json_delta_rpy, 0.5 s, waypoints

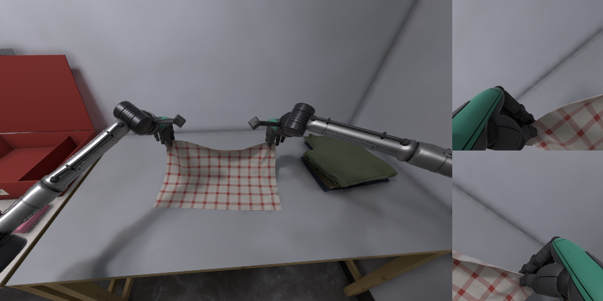R 659 -159 137, 18 0 -98, 98 -1 18, 0, tips 14 46 125, 22 52 126, 4 50 127, -13 46 122, -28 49 109. L 656 204 145, 18 0 -98, -98 0 -18, 0, tips 16 -42 124, 22 -51 126, 4 -44 124, -12 -47 122, -28 -49 109. Base. Head 0 30. Camera 163 0 511, 77 0 -64, 0 -100 0

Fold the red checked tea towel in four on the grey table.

{"right": {"position": {"x": -33.8, "y": -7.0, "z": -7.4}, "rotation": {"roll": 0.1, "pitch": -3.9, "yaw": -0.9}, "thumb": {"thumb_x": 7.1, "thumb_y": 43.8, "thumb_z": -26.9}, "index": {"index_x": -3.3, "index_y": -28.1, "index_z": -14.1}, "middle": {"middle_x": 0.8, "middle_y": -15.3, "middle_z": -8.7}, "ring": {"ring_x": 0.0, "ring_y": -0.1, "ring_z": 0.0}, "little": {"little_x": 0.1, "little_y": 0.0, "little_z": 0.0}}, "left": {"position": {"x": -25.7, "y": 2.9, "z": -7.6}, "rotation": {"roll": -0.2, "pitch": -3.8, "yaw": -0.5}, "thumb": {"thumb_x": 5.0, "thumb_y": -41.0, "thumb_z": -26.2}, "index": {"index_x": -4.0, "index_y": 27.4, "index_z": -14.5}, "middle": {"middle_x": 1.9, "middle_y": 9.7, "middle_z": -6.1}, "ring": {"ring_x": 0.0, "ring_y": 0.1, "ring_z": 0.0}, "little": {"little_x": 0.1, "little_y": -0.8, "little_z": 0.0}}, "base": {"forward": -0.1, "left": 0.0, "turn_left": 0.0}, "head": {"pan": -0.1, "tilt": -0.2}}
